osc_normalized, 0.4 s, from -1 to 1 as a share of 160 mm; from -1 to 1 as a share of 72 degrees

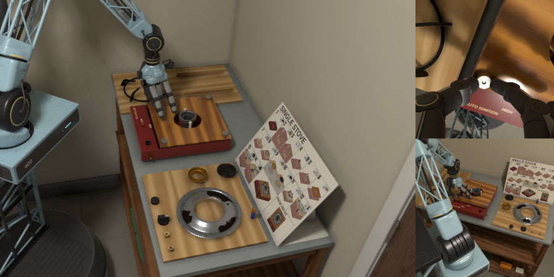R 306 535 105, 1 0 -100, 85 -53 0, 16, tips 0 -21 176, 30 113 166, 0 18 177, -30 113 167. Base. Camera 999 -851 1247, -23 72 -65, 93 37 8

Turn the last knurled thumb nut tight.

[-0.003, 0.001, 0.009, 0.001, 0.002, -0.004, 0.68, 0.000, -0.039, 0.001, 0.000, 0.000, 0.000, 0.000, 0.038, 0.001, 0.000, 0.000, 0.000, 0.000, 0.000, 0.000]
